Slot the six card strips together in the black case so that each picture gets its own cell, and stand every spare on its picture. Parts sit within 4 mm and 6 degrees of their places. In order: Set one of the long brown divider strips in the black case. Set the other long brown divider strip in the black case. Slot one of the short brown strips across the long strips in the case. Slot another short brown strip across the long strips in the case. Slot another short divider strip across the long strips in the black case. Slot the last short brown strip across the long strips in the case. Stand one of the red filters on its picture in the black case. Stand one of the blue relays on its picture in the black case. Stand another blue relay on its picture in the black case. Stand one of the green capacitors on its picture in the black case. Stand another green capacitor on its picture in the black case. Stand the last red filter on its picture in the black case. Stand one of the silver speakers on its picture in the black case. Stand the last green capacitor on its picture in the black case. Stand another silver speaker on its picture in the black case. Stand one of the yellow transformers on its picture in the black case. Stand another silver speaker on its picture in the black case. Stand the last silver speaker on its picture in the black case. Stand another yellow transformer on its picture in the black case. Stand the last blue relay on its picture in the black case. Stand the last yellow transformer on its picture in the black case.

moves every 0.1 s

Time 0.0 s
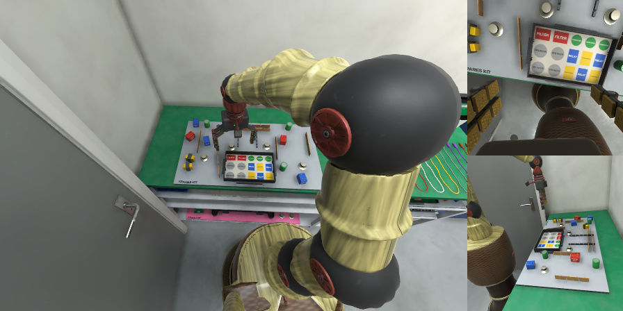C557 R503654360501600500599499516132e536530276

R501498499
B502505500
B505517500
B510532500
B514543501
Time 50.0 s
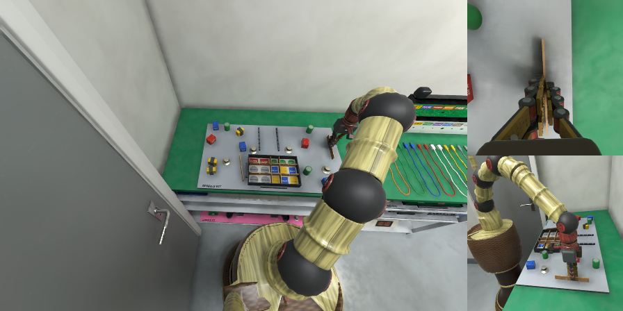C557 R641710399500600500600500491002e595579325

hold
hold
hold
hold
R500496499
R499491499
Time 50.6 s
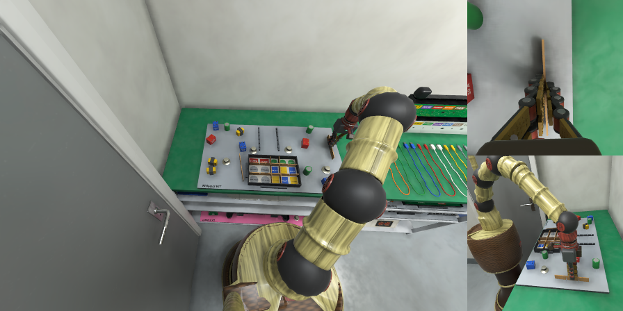C557 R641709399500600500600500491002e594579325

R499480499
R498469498
R498462497
R495461496
R485470490499499500500
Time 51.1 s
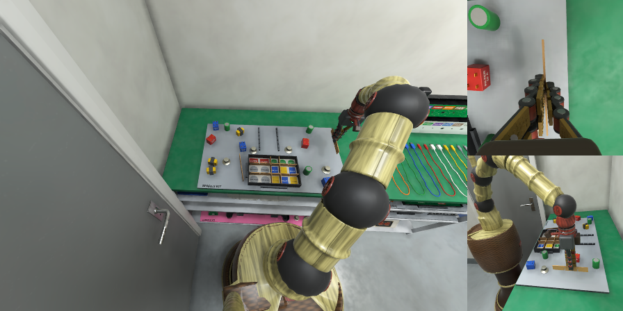C557 R640693398500600500600500491002e591570321

R473480484
R460490475
R451494470498499500500
R445498466
R445499466498499501500
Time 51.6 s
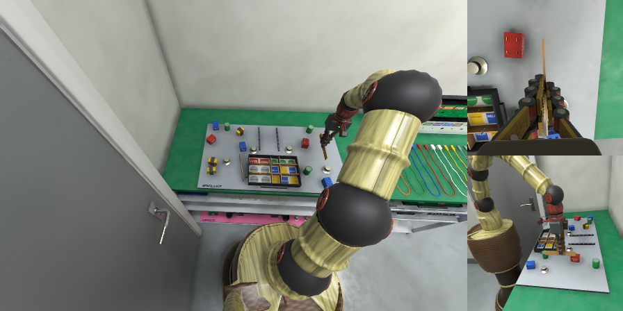C557 R616689384501600498600499493002e579556311

R445500465
R445499466
R445499466498499501500
R445500467
R448506469
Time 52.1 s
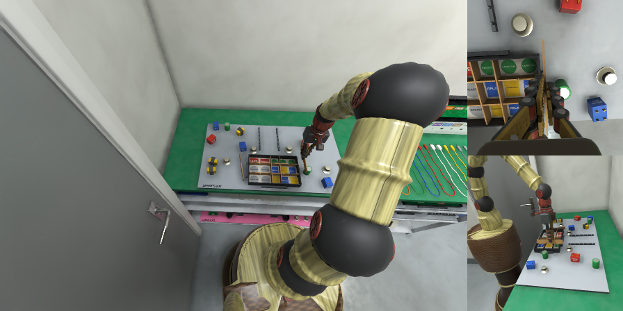C557 R587690367501600497600499494002e565546300

R454511472499499502500
R468516479
R481516488499500501500
R492512495
R498506498
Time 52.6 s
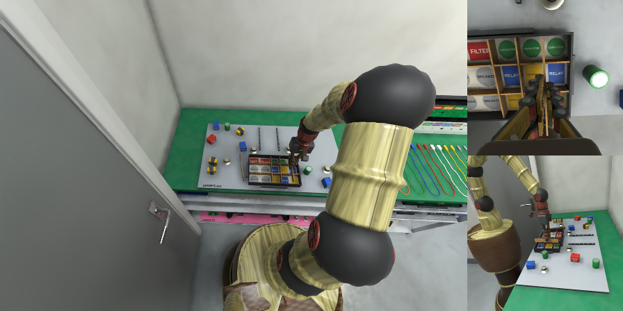C557 R575697360500600495600500495002e559545298

R500502499
hold
hold
hold
R500500499
R500502499500500501500
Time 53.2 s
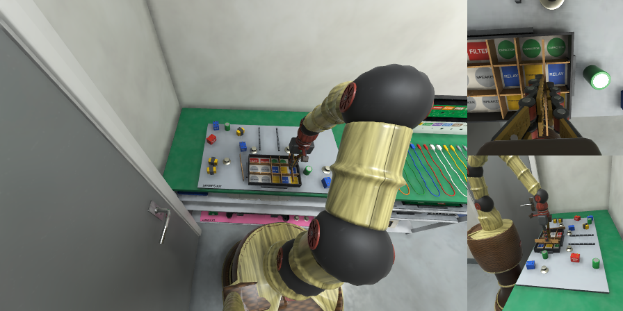C557 R575698360499600495600500495002e559546299

R500503500
R500504500
R500503500
R499501500
R499500501
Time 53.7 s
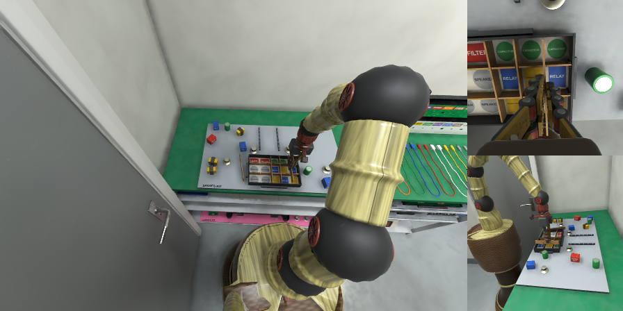C557 R575700360498600495600501494002e560547301

R500501500502500500500
R500502498504500500500
R500502497504499500500
R500503497
R500504498501500500500
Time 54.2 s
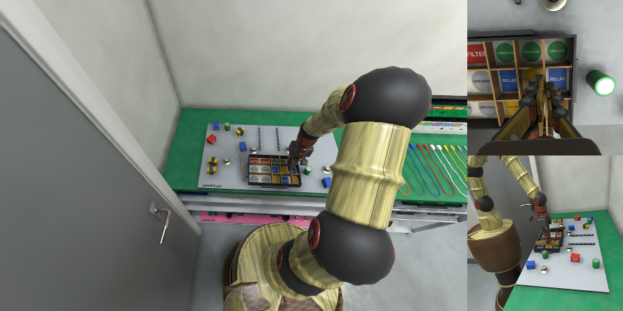C557 R575702360499600500600501495002e560547300

R500505499
R500504499
R500504499
R499504499
R499504499
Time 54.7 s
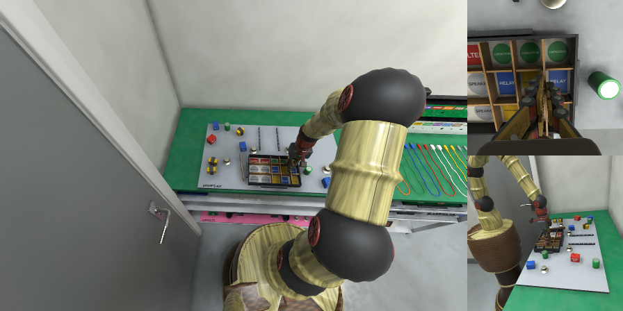C557 R575705360498600500600502495002e561549302

R500504499
R500504499
R500504499
R500503499
hold
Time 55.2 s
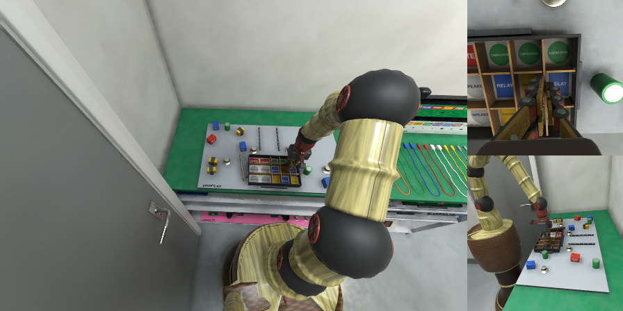C557 R575708360498600500600502495002e561551304

hold
R499498499500500500510
R499497499500500500508
hold
hold
hold
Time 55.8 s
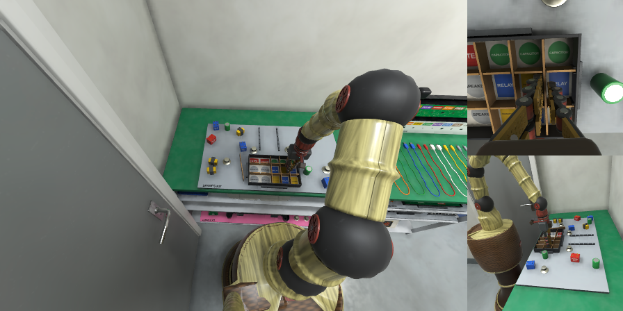C557 R575708360498600500600502495011e561550303

hold
hold
hold
hold
hold
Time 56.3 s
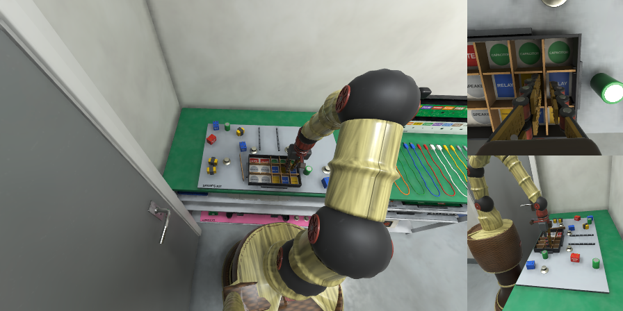C557 R575708360498600500600502495014e561550303

R500495499
R500491499
R500481499
R499473498500499500503
R495469499500494500500
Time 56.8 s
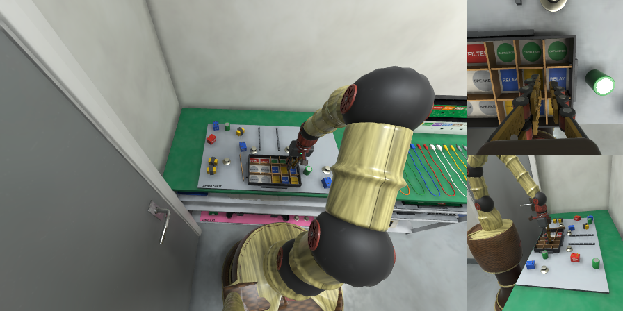C557 R575699360498600500600502497014e560547299

R490472499500486500500
R482481500500474500500
R474491500500463500500
R470497501500456500500
R468498501500453500500
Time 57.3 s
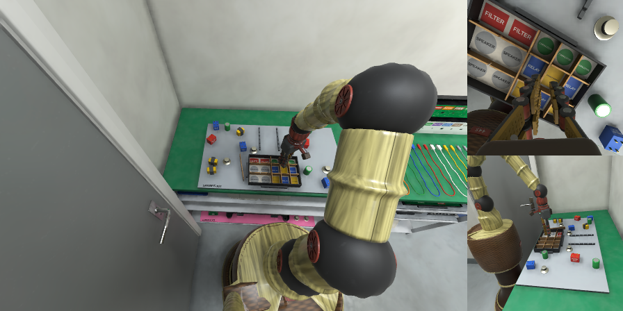C557 R563693361499600499584501554014e554542294

R468498501500452500500
R468498501501452500500
R468499501501452500500
R468499500500452500500
R469498500500452501500
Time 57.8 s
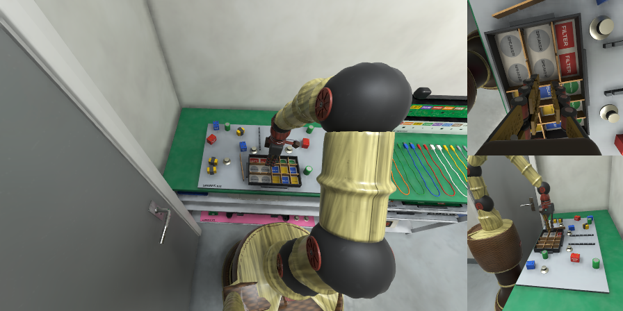C557 R546693362501600499510501600017e547542294

R469498501500452501500
R469499501500452501500
R468499501500452501500
R468501501500452501500
R469503501500452501500
